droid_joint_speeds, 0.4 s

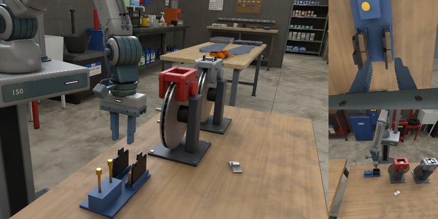R joints -12 47 -15 101 19 35 59, 580 7 877, 0 0 -100, -96 -27 1, 35. Torso joints 583. Base. Camera 1093 -479 1195, -58 75 -32, 78 63 5

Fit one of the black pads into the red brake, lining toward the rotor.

[0.06, 0.13, 0.05, 0.00, 0.04, -0.13, -0.05, 0.68, 0.000, 0.000, 0.000, 0.000]
